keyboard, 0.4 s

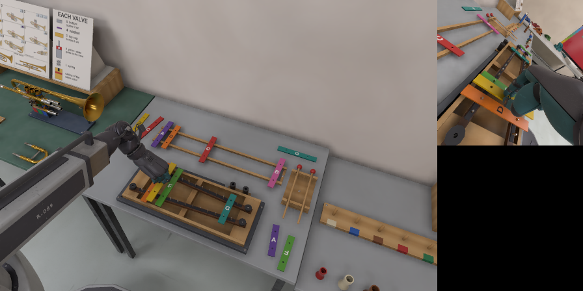R -199 914 621, 2 100 1, 91 -1 -42, 4, tips 16 40 120, 23 55 121, 6 62 123, -8 29 64, -17 31 57. Base. Camera 1000, 0 76 65, 100 -1 0

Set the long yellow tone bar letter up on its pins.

> d2 q1 x3
